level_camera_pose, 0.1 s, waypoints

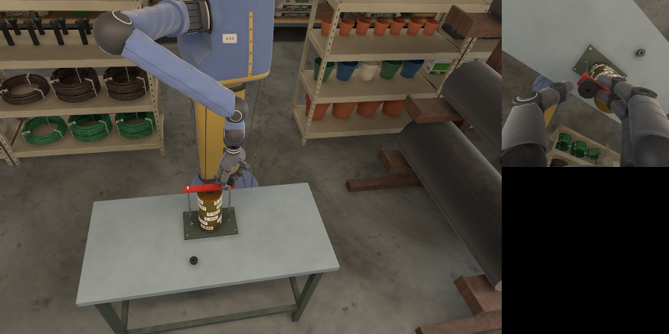R -2 1042 896, 0 100 1, -73 0 -69, 41, tips 0 -32 177, 15 31 178, -15 31 178. Base. Camera 1345, 5 73 68, 100 -8 0
R500761474500600501427500431041t500500500i500500500m500500500 B500500500

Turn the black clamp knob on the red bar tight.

R499760474500600500460500408039i500501500
